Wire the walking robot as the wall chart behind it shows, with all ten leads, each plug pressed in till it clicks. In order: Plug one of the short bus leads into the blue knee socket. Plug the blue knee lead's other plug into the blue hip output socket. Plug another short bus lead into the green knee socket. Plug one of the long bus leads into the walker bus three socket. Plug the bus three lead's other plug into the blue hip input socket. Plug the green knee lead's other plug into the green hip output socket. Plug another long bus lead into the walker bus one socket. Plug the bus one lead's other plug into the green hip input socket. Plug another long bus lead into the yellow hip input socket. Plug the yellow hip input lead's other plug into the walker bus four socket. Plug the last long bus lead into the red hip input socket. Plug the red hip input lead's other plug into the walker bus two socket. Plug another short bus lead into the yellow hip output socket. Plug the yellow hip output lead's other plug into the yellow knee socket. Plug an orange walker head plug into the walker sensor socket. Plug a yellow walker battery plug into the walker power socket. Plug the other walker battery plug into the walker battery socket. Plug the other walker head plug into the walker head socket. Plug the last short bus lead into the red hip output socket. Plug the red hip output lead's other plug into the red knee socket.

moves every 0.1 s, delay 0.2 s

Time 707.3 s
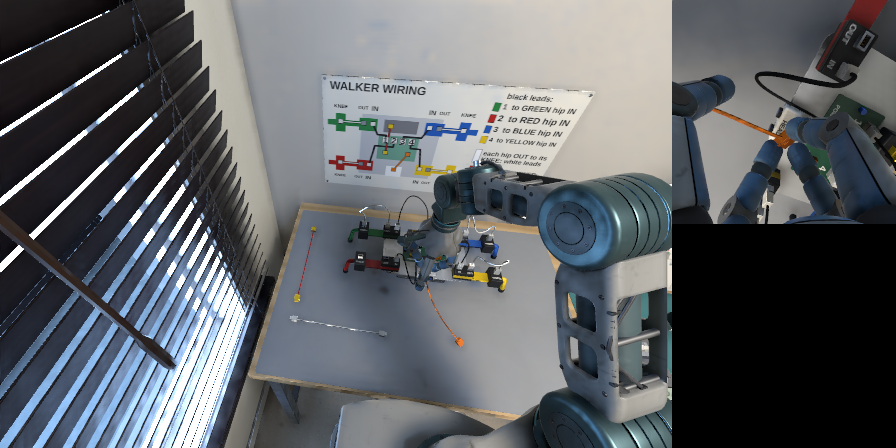C549 R559674365500600501551500586069t500430658i516500659m500518657r485500659e573568307

R500500500500500500500
hold
hold
Rt500519500i493500497m500496500r506500497
Rt500520502i490500495r509500495
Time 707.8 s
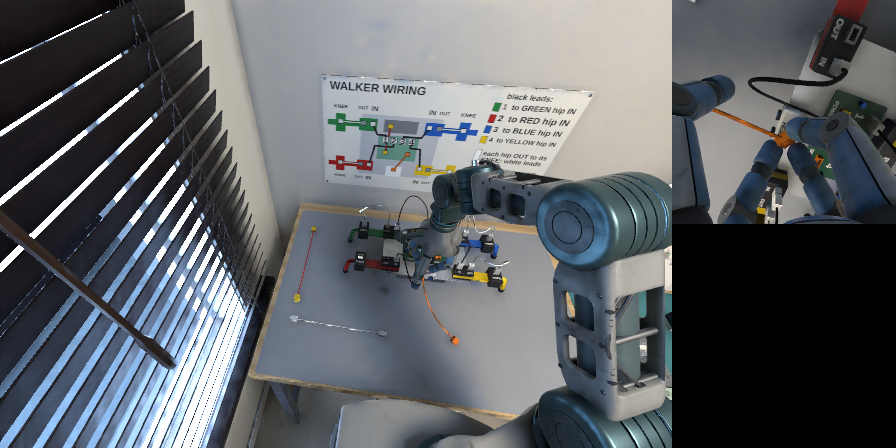C549 R559674365500600500556500583069t500430658i516500659m500518657r485500659e573568307

Rt500514503i487500493r512500494
Rt500511503i486500493m500495500r514500493
Rt500513502m500493499
Rt500516500m500492498
Rt500517499m500491497
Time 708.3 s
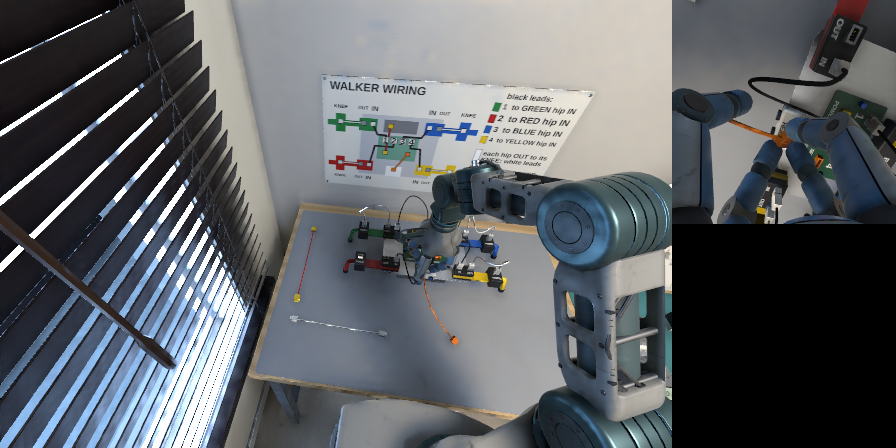C549 R559674365500600500556500583045t500451661i515500659m500515658r484500659e573568307

Rt500518497m500491495
hold
hold
hold
hold
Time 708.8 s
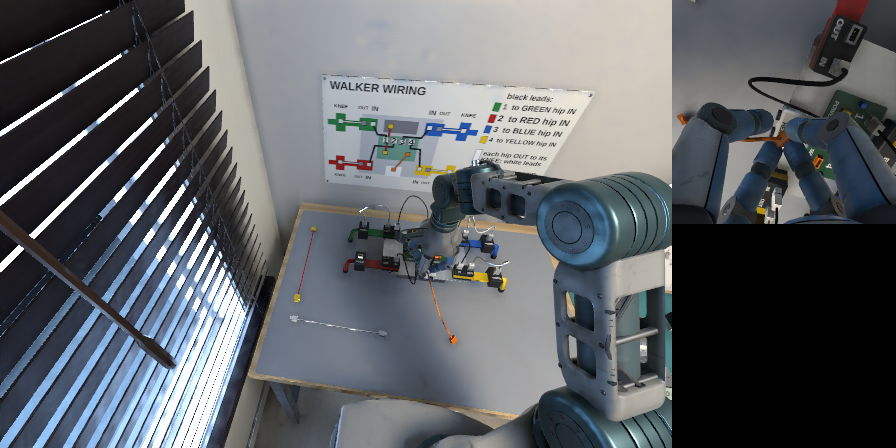C549 R559674365500600500556500583016t500477659i515500659m500512657r484500659e573568307

R501501497500492500500
R502503495500484500500
R502505496500480500500
R503505498500480500500
R503502499500481500500
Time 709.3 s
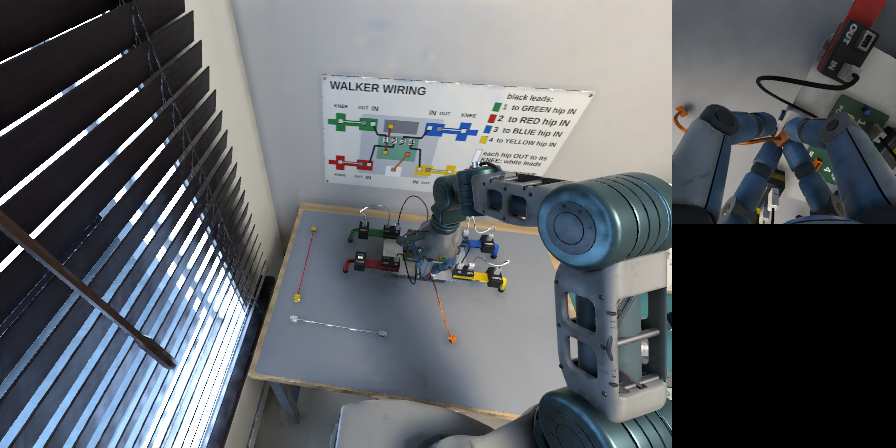C549 R559675364500600500542500591016t500477658i515500659m500512657r484500659e573568307

R504499499500482500500
R502502499500489500500
R501506500500496500500e501506500
R500505503
R501502505
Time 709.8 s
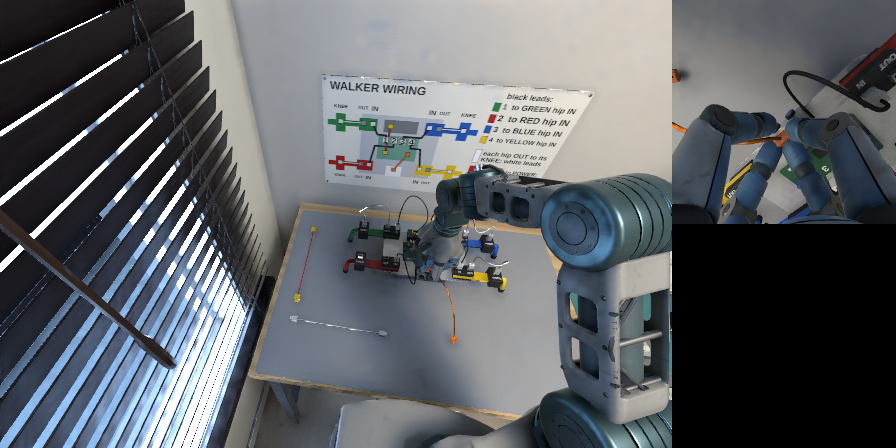C549 R561677363500600500515500599016t500477658i515500659m500512657r484500659e574569307

R501501506
R501501506
R501501505
R501501505
R500502504t500505499i494500497m500507502r507500497
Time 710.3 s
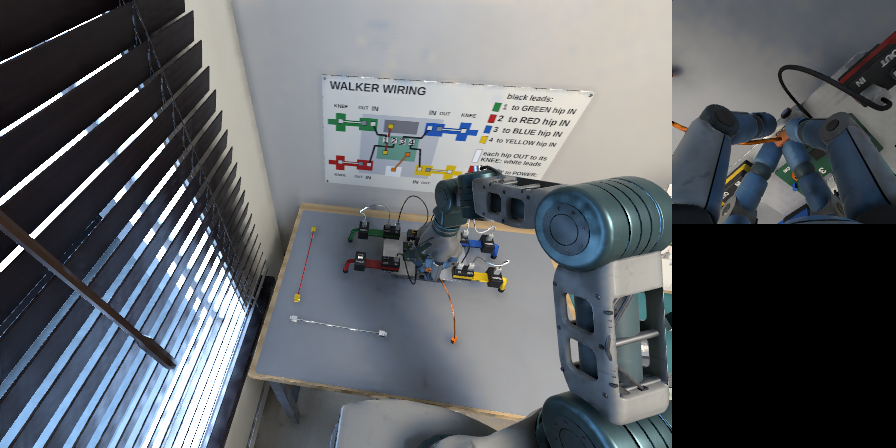C549 R561678366500600500515500599013t500477658i515500659m500510656r484500659e574571309

R500502504i491500496m500511503r510500495
Ri488500495m500511504r513500495
Ri487500494m500512505r513500494
Ri486500493m500500501r514500493
Rm500495498
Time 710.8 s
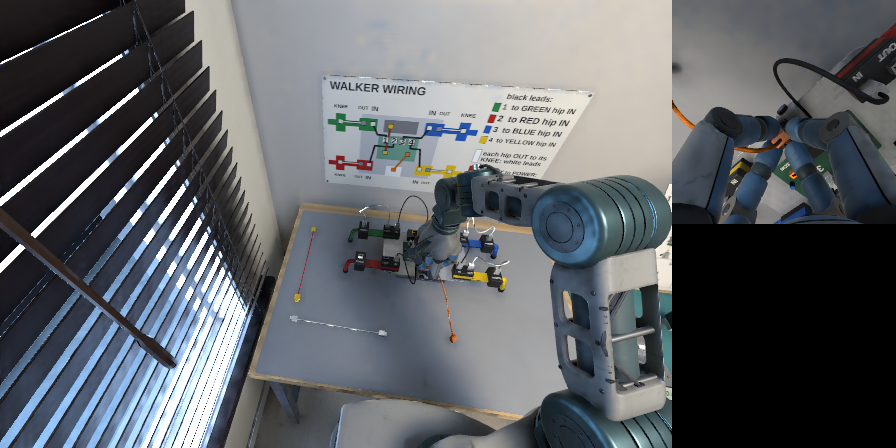C549 R561678367500600500515500599017t500482657i515500659m500518659r485500659e574571310

Rt500505500i496500498m500489497r504500498
Rm500491498
Rt500500499m500493499
Rt500499499i496500498m500495500r504500498
Rm500495500
